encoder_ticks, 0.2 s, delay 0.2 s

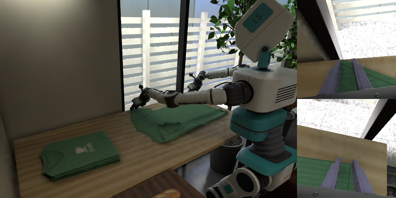R joints 89 8 -113 41 -89 46 30, 755 -118 32, 52 7 -85, 14 -99 0, 31. L joints 71 29 -73 38 56 -38 25, 794 387 19, 70 10 -70, 14 -99 0, 31. Torso joints 313. Base. Camera -527 1028 658, 81 -47 -36, -51 -86 0
3062,2142,766,2510,1037,2571,2392,31,2855,2383,1215,2476,2691,1613,2331,31,313,0,0,2048

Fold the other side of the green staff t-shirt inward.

3059,2137,769,2499,1040,2573,2384,31,2853,2373,1220,2453,2705,1619,2310,30,313,0,0,2048
